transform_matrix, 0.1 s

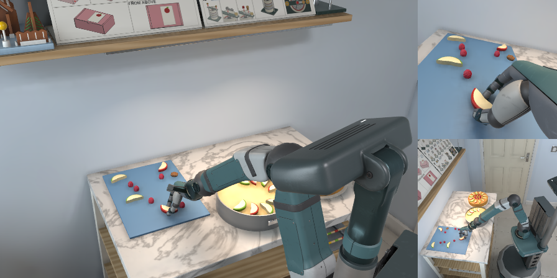R 621 -59 23, 30 34 -89, 76 -65 1, 13, tips 15 27 124, 15 66 125, 7 44 69. Base. Camera -200 635 894, 59 -63 -50, -72 -69 1
matrix: 0.574 0.762 0.301 0.621 0.680 -0.648 0.344 -0.059 0.457 0.008 -0.890 0.023; gripper: 0.013; thumb: 0.015 0.027 0.124; index: 0.015 0.066 0.125; middle: 0.007 0.044 0.069
base: 0.000 0.000 0.000

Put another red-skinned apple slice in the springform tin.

matrix: 0.574 0.761 0.302 0.621 0.680 -0.648 0.342 -0.059 0.456 0.009 -0.890 0.022; gripper: 0.009; thumb: 0.016 0.029 0.123; index: 0.015 0.063 0.125; middle: 0.007 0.043 0.069
